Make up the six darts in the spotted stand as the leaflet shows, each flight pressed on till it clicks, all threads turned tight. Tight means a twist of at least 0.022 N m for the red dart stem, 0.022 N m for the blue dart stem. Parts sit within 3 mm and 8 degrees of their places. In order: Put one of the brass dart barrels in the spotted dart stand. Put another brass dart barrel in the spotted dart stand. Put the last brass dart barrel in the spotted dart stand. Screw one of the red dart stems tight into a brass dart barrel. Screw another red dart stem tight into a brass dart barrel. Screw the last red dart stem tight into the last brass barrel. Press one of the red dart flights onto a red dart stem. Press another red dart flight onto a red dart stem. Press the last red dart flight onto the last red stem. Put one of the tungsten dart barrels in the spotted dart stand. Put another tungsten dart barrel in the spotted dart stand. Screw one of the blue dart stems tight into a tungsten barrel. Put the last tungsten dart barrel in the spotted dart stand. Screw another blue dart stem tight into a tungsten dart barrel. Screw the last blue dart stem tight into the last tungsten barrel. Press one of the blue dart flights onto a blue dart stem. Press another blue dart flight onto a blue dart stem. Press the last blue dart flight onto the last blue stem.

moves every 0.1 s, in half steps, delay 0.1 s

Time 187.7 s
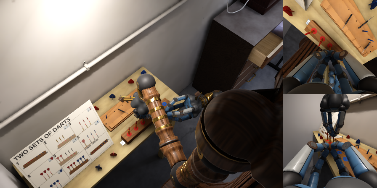C557 R547830434406501465477571566015t500483679i517500679m500517679r483500679e676761410 L514825428500600500418500557000t500509679i508500680m499491680r490500679e551766331

L501498496500408500500t497488493
L499498497500406500500t497488493
L499500497500406500500t497488493
L501500498500408500500t497489493
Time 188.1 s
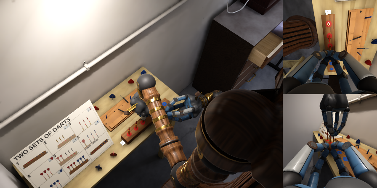C557 R547830434406501465477571567015t500483679i517500679m500517679r483500679e676761410 L514825428500600500401500489000t500508680i508500680m499490680r490500679e551766331

L501498498500408500500t497489493
L499498497501408498500t497489493
L499500497501406498500t497488493
L501500496500406500500t497488494
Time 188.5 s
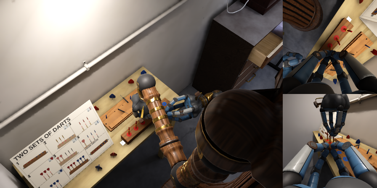C557 R547830434406501465477571566015t500483679i517500679m500517679r483500679e676761410 L514825428500600500432500427000t500509679i508500680m499490680r490500679e551766331

L499498497500408500500t497489494
L499498497500408500500t497488493
L499498497500406500500t497488493
L499500497500406500500t497488493
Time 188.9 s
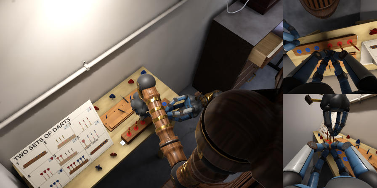C557 R547830434406501465477571566015t500483679i517500679m500517679r483500679e676761410 L514825428500600500497500400000t500508680i508500680m499490680r490500679e551766331

L499500497501408498500t497489493
L502498497501408498500t497489493
L501498496500408500500t497488493
L499498497500406500500t497488493
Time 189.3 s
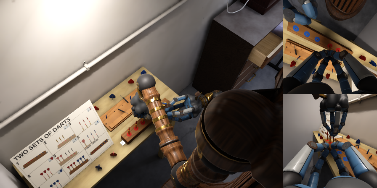C557 R547830434406501465477571566015t500483679i517500679m500517679r483500679e676761410 L514825428500600500563500422000t500509679i508500680m499490680r490500679e551766331

L499500497500406500500t497488494
L499500497500408500500t497488493
L499498497502408501500t497488493
L501498498502406501500t497488493e508498503
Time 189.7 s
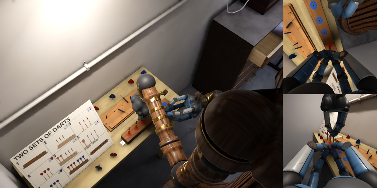C557 R547830434406501465477571566015t500483679i517500679m500517679r483500679e676761410 L514825428500600500598500482000t500508680i508500680m499490680r490500679e551766331

L502498497500406500500t497489493
L502500497500402500500t497489493i485499491
L498500496500406500500t497488493
L499498497500408500500t497488493
